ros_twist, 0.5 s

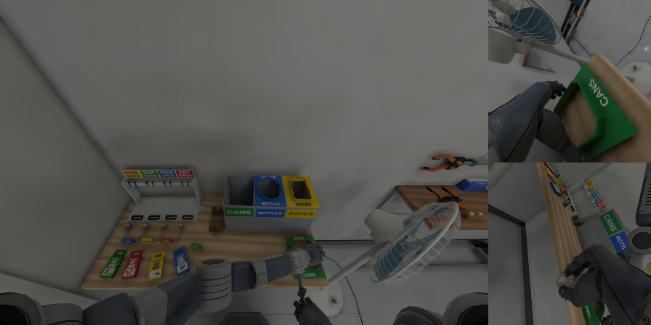R 190 -211 842, 44 0 -90, 55 79 27, 14, tips 16 27 125, 21 55 126, 4 57 126, -13 51 123, -28 51 109. L 384 -280 824, 43 2 -90, -4 100 0, 96, tips 16 22 118, 21 -117 118, 4 -116 120, -13 -117 116, -28 -113 96. Base. Head 0 42. Camera 115 -2 1649, 74 0 -67, 0 -100 0

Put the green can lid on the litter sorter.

right_twist: {linear: {x: 0.000, y: 0.000, z: 0.000}, angular: {x: 0.00, y: 0.00, z: 0.00}}
right_gripper: {position: 0.000}
right_thumb: {thumb_x: 0.000, thumb_y: 0.000, thumb_z: 0.000}
right_index: {index_x: 0.000, index_y: 0.000, index_z: 0.000}
right_middle: {middle_x: 0.000, middle_y: 0.000, middle_z: 0.000}
right_ring: {ring_x: 0.000, ring_y: 0.000, ring_z: 0.000}
right_little: {little_x: 0.000, little_y: 0.000, little_z: 0.000}
left_twist: {linear: {x: 0.002, y: -0.003, z: 0.000}, angular: {x: 0.00, y: 0.00, z: 0.00}}
left_gripper: {position: 0.096}
left_thumb: {thumb_x: -0.002, thumb_y: -0.010, thumb_z: 0.004}
left_index: {index_x: 0.000, index_y: 0.012, index_z: 0.007}
left_middle: {middle_x: 0.000, middle_y: 0.010, middle_z: 0.006}
left_ring: {ring_x: 0.000, ring_y: 0.011, ring_z: 0.006}
left_little: {little_x: 0.000, little_y: 0.010, little_z: 0.008}
cmd_vel: {linear: {x: 0.000, y: 0.000}, angular: {z: 0.000}}
head: {pan: 0.00, tilt: 0.00}
